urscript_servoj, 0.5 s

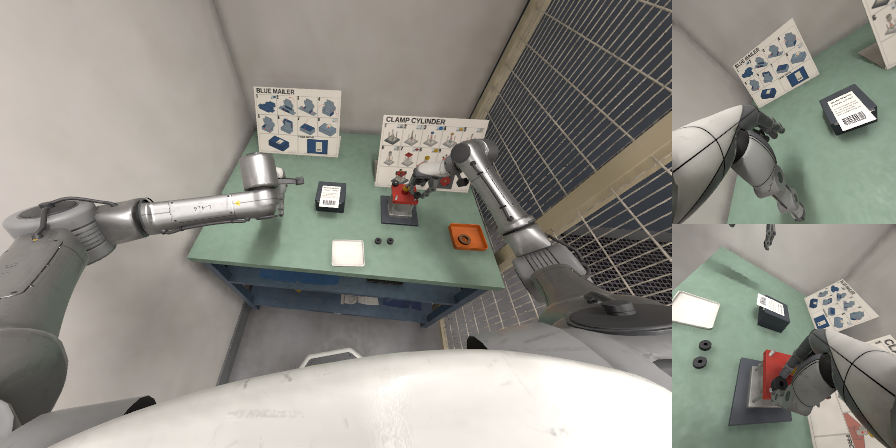R joints 22 43 -8 91 68 -76 -35, 639 -396 154, -1 0 -100, 64 77 0, 10, tips 16 32 134, 16 68 135, 7 48 68, -11 47 60. L joints 59 42 -77 112 29 -79 88, 643 81 209, 0 0 -100, -100 0 0, 104, tips 9 10 133, 25 -112 135, 6 -113 135, -11 -113 131. Torso joints 867. Base. Camera 128 -13 756, 57 -9 -82, -16 -99 0
servoj([0.3898, 0.7516, -0.1385, 1.5941, 1.1876, -1.3329, -0.6194]) # right
rq_move(231) # right
set_thumb([0.016, 0.032, 0.134]) # right
set_index([0.016, 0.068, 0.135]) # right
set_middle([0.007, 0.048, 0.068]) # right
set_ring([-0.011, 0.047, 0.060]) # right
servoj([1.0286, 0.7252, -1.3364, 1.9462, 0.4981, -1.3783, 1.5333]) # left
rq_move(0) # left
set_thumb([0.009, 0.010, 0.133]) # left
set_index([0.025, -0.112, 0.135]) # left
set_middle([0.006, -0.113, 0.135]) # left
set_ring([-0.011, -0.113, 0.131]) # left
set_torso([0.867])
set_base([0.000, 0.000, 0.0000])

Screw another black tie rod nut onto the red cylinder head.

servoj([0.3202, 0.6911, -0.1172, 1.6763, 0.9638, -1.2654, -0.3373]) # right
rq_move(255) # right
set_thumb([0.016, 0.050, 0.129]) # right
set_index([0.020, 0.051, 0.129]) # right
servoj([1.0275, 0.7254, -1.3367, 1.9457, 0.4971, -1.3771, 1.5333]) # left
